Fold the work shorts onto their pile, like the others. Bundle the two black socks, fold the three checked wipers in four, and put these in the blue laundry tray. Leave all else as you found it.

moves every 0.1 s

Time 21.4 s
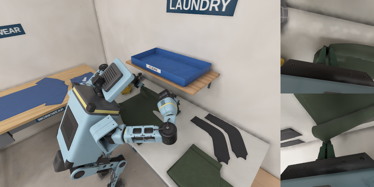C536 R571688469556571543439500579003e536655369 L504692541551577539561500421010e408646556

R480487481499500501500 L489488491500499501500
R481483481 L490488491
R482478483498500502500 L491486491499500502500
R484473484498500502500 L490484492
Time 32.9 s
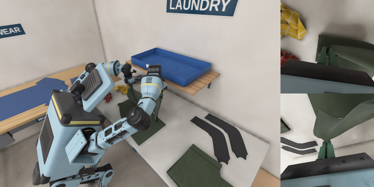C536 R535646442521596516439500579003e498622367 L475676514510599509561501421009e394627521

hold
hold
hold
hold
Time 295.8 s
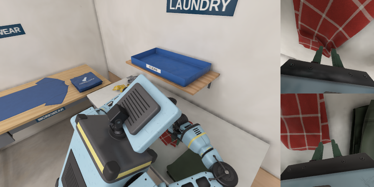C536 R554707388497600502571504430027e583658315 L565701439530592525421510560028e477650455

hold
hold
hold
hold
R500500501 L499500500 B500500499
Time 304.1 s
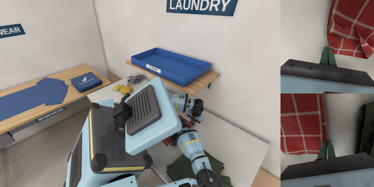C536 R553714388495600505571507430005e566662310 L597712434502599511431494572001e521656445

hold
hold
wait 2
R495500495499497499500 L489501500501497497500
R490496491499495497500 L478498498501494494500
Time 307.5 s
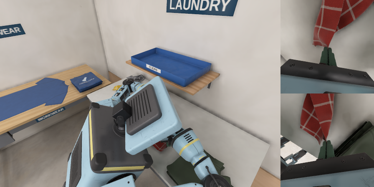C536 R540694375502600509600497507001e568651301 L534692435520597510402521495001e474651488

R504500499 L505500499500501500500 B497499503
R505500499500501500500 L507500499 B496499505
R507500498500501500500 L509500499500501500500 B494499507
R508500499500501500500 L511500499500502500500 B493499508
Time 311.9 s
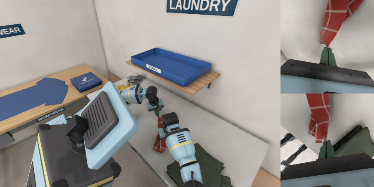C536 R539681374507599511598491519001e547647295 L526680432520598506404521482001e442645438

R495466496501489496500 L473464491494488500500
R495464496501489496500e499490500 L474463492494488501500e483482509
R494463497501489495500e495471497 L475463491494489501500e485481507
R493464497501490495500e493462494 L475462490494489500500e485483507
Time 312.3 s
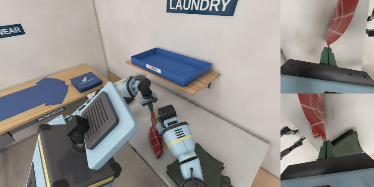C536 R537665373512598514592484535001e546638294 L515664429520598501409518464001e434638442

R493462496501492497500e492465494 L475462490496490500500e488482504
R493463496500492500500e492472497 L477462491498492501500e486476501
R493463497500493500500e492477500 L478463491499493501500e485472499
R492462497500493500500 L478462492500493500500e485472498
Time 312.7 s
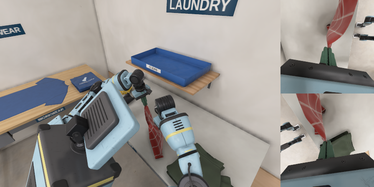C536 R534649371511598516588483545001e542625293 L505647425520598500414517452001e428628444

R491462497500493500500 L478462491500493500500e483471496
R492461497500493500500 L479461491499493500500e486472494
R492461497501493500500 L480460491499493500500e488476493
R492461498501493500500 L480461491500493500500e493477491
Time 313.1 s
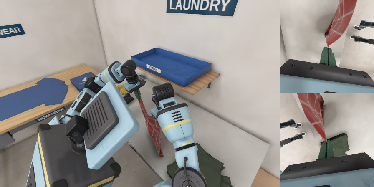C536 R531632370509598518582483554001e538617295 L495630421520598502420518443001e422616441

R491460498500493500500 L481461490500493500500e493478490
R491463498500493500500 L483463490499493500500e495479489
R495478498 L489477494
R499493499
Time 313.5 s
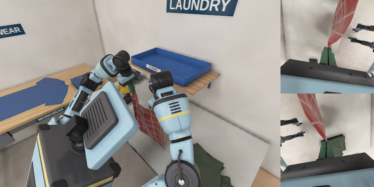C536 R528619369508598519578482560001e533610298 L489617418520598503424517437001e419608438

R501500501500499500500
hold
L500500500
hold
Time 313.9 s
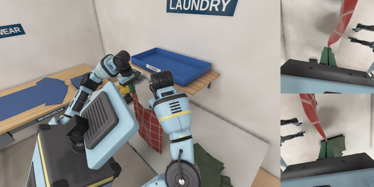C536 R528619370507598519578482560001e533610298 L489618418520598503424517437001e419608438

hold
hold
hold
hold
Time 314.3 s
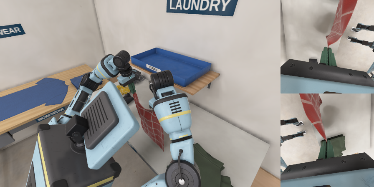C536 R528619370507598519578482560001e533610298 L489618418520598503424517437001e419608438

hold
hold
hold
hold
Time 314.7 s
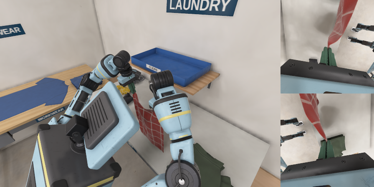C536 R528619370507598519578482560001e533610298 L489618418520598503424517437001e419608438

hold
hold
hold
hold
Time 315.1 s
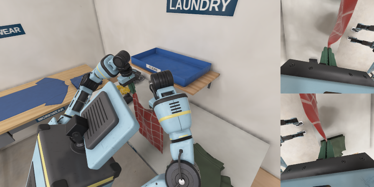C536 R528619370507598519578482560001e533610298 L489618418520598503424517437001e419608438

hold
hold
hold
hold
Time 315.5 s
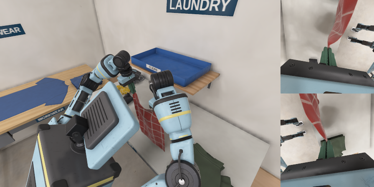C536 R528619370507598519578482560001e533610298 L489618418520598503424517437001e419608438

hold
hold
hold
hold
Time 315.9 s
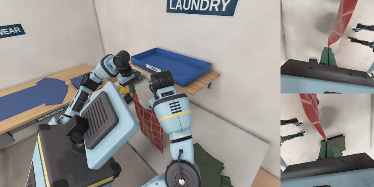C536 R528619370507598519578482560001e533610298 L489618418520598503424517437001e419608438

hold
hold
hold
hold
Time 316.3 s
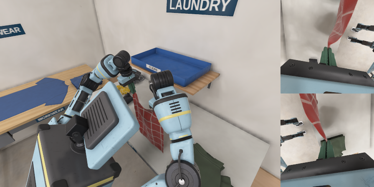C536 R528619370507598519578482560001e533610298 L489618418520598503424517437001e419608438

hold
hold
hold
hold
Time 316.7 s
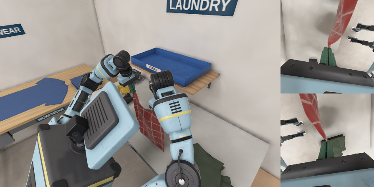C536 R528619370507598519578482560001e533610298 L489618418520598503424517437001e419608438

hold
hold
hold
hold
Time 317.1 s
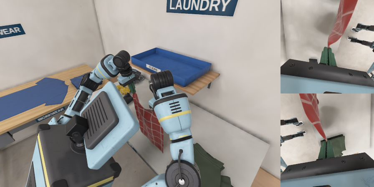C536 R528619370507598519578482560001e533610298 L489618418520598503424517437001e419608438

hold
hold
hold
hold
hold
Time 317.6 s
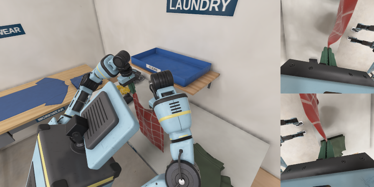C536 R528619370507598519578482560001e533610298 L489618418520598503424517437001e419608438

hold
hold
hold
hold
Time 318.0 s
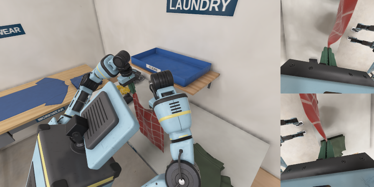C536 R528619370507598519578482560001e533610298 L489618418520598503424517437001e419608438

R500500499 L499500501
R501500499
R502500498 L499499502
L498499502
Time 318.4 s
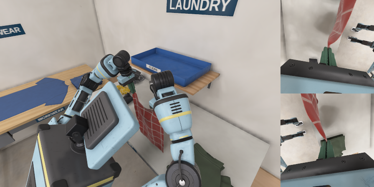C536 R528619369507598519578482560001e533610297 L489617419520598502424517437001e419609438

R502500498 L498500502
hold
R501500498 L499500502
R502500498
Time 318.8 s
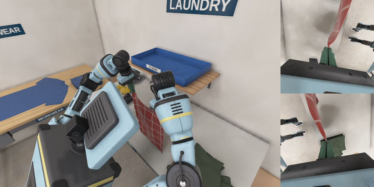C536 R529619368507598519578482560001e534610297 L488617419520598503424517437001e418609438

L499500501
hold
hold
hold
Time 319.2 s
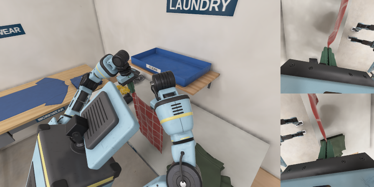C536 R529619368507598519578482560001e534610296 L488618419520598503424517437001e418609438

hold
hold
hold
hold
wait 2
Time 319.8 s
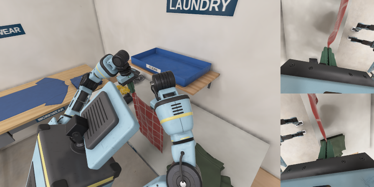C536 R529619368507598519578482560001e534610296 L488618419520598503424517437001e418609438

R496512497 L496511497501499500500
R494523495501501499500 L494522495502499499500
R501524500501501498500 L500523501502500498500
R510519508502500498500 L509519509501500498500
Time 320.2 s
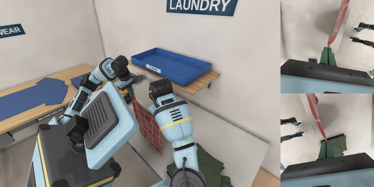C536 R528626367509598520578480559001e537614293 L487625419522597505425520437001e416613442

R519518516502500498500 L518518516501500497500
R524517520503500497500 L524518519502499497500e506508502
R524517521503500496500 L525518520503499496500
R522518519504501496500 L523518519504499495500
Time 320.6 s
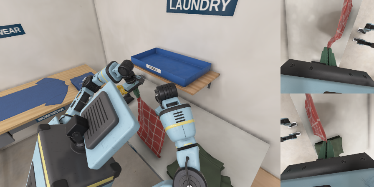C536 R538634375513596523577475559001e539619296 L496633426526596508426525437001e419617443

R521519518504501496500 L521519518504499495500
R521519517504501495500 L520520517504500495500
R520520517504500495500 L520520516504500496500
R519521517504500496500 L519521516503499496500
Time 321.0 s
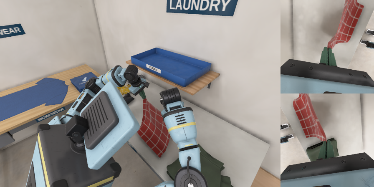C536 R547643382520594528576467556001e541624298 L506641434532594513428533439001e421622445

R519522517504501496500 L519522516503499496500e503511503
R519522516503501496500 L519523516503499496500e502511503
R519523516503500496500 L518523515503499496500e503512503
R519523516504500496500 L518523515504500496500e503513503
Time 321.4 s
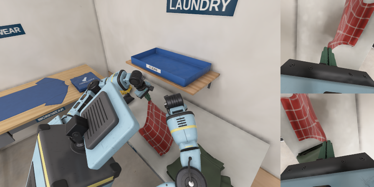C536 R555653389526591532574460554001e542630300 L514651440537591518431540439001e423627446

R518523515504501496500 L518523515504500496500e505513502
R518522515504501496500 L519523515503499495500e504513502
R518522515503501496500 L518523515503499495500
R518523515503501496500 L518523515503500496500
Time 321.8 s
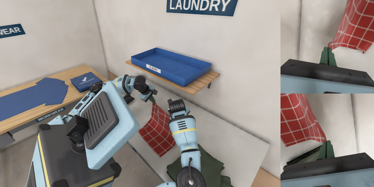C536 R563663395531588536572453551001e543635302 L522661447543588523435547441001e425633447

R518524516504500496500 L518524514503500496500
R519523516504500496500 L518523514503499496500
R518523515504501496500 L517523515504499496500
R516522513503501496500 L516522514504500496500
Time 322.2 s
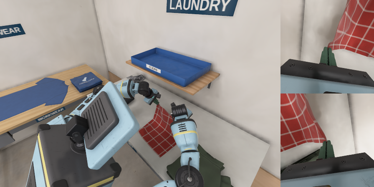C536 R571674402536584540570447548001e543642305 L530672453547584527438553443001e429639446

R510513508 L510514508502500497500
R503504503501500499500
hold
hold
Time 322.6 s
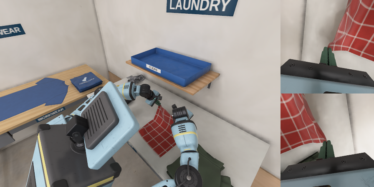C536 R574677404538583541569444547001e543644306 L533675455549582528439556444001e430642446

L500500501
R496500497 L496501498
R484501487e506495484 L484501488
R473503478 L474503479e477495511
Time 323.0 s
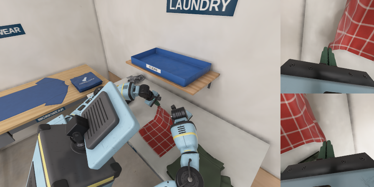C536 R572677403538583541569445547001e544643303 L531676454549582528439556444001e427642448

R469504474 L470504476
R469507475 L470506476
R470511476 L470510477499500501500
R470513476499499501500 L470513477
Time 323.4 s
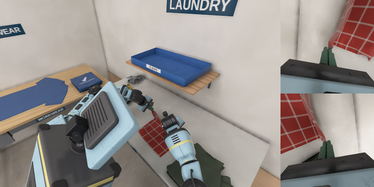C536 R559680392539582542568444547001e547643293 L518678444549582529439556444001e417641453

R471516477 L470516477499500501500
R471519477499500501500 L471518478499500502500
R473521479 L474520480e486503505
R476523481499500501500 L476522481
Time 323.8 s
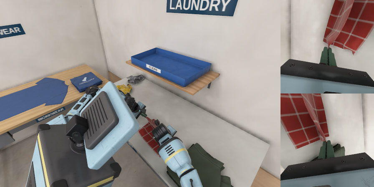C536 R544688382538583542569445548001e548646286 L504686434548583528438555443001e410644455

R478524482499500501500 L478523483499500501500
R480525484499500501500 L479526484
R482526486499500501500 L482526486499500501500
R484526488499500501500 L484525488
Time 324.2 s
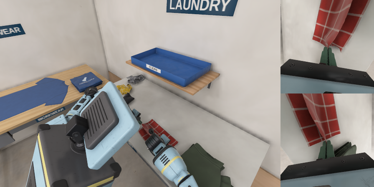C536 R535699375536584541569447548001e549652283 L495697427547584527438553443001e406649457

R487524489e500509498 L486524490
R490522491 L489522491
R492520493 L491520492
R493517494 L494516494
